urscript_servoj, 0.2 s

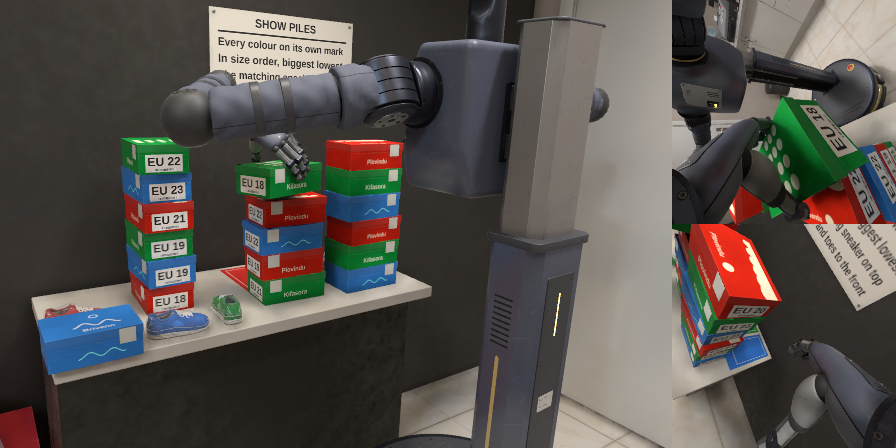R joints 73 82 -61 136 77 -68 22, 424 -267 366, 7 -11 -99, 85 53 0, 96, tips 15 -25 116, 21 118 116, 4 120 117, -12 119 113, -27 112 96. L joints 64 68 -58 108 126 -93 -132, 410 238 334, 27 -50 -82, 94 34 11, 96, tips 15 15 121, 21 -112 119, 4 -110 124, -12 -109 121, -27 -102 104. Torso joints 655. Base. Camera -664 855 508, 78 -57 -23, -58 -81 4
servoj([1.2718, 1.4288, -1.0703, 2.3682, 1.3422, -1.1820, 0.3768]) # right
rq_move(0) # right
set_thumb([0.015, -0.025, 0.116]) # right
set_index([0.021, 0.118, 0.116]) # right
set_middle([0.004, 0.120, 0.117]) # right
set_ring([-0.012, 0.119, 0.113]) # right
set_little([-0.027, 0.112, 0.096]) # right
servoj([1.1088, 1.1831, -1.0060, 1.8809, 2.2074, -1.6175, -2.3004]) # left
rq_move(0) # left
set_thumb([0.015, 0.015, 0.121]) # left
set_index([0.021, -0.112, 0.119]) # left
set_middle([0.004, -0.110, 0.124]) # left
set_ring([-0.012, -0.109, 0.121]) # left
set_little([-0.027, -0.102, 0.104]) # left
set_torso([0.655])
set_base([0.000, 0.000, 0.0000])

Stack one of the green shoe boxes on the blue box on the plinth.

servoj([1.2716, 1.4300, -1.0704, 2.3698, 1.3413, -1.1816, 0.3773]) # right
set_index([0.021, 0.119, 0.116]) # right
set_little([-0.028, 0.114, 0.094]) # right
servoj([1.0403, 1.3860, -0.9712, 2.0031, 2.2670, -1.4978, -2.2722]) # left
rq_move(2) # left
set_thumb([0.011, 0.004, 0.123]) # left
set_index([0.021, -0.106, 0.122]) # left
set_middle([0.005, -0.101, 0.125]) # left
set_ring([-0.012, -0.103, 0.123]) # left
set_little([-0.028, -0.105, 0.102]) # left
set_base([0.000, 0.000, -0.0001])
